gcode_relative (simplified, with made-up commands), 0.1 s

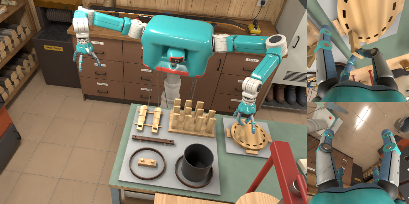R 441 -422 291, -1 -1 -100, -1 -100 1, 126, tips 0 -73 123, 72 0 123, 0 72 123, -72 0 123. L 496 444 148, 20 11 -97, -54 84 -2, 5, tips 0 9 122, 78 0 121, 0 -9 122, -76 0 122. Base. Camera 1431 164 1060, -71 -15 -69, -25 97 5

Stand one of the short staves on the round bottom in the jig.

T2 G91 G1 X0.0 Y0.0 Z0.0 A0.0 B0.0 C0.0 S2.6
T2 M100 (thumb) 0.0 11.2 6.6
T2 M100 (middle) 0.0 -17.1 10.6
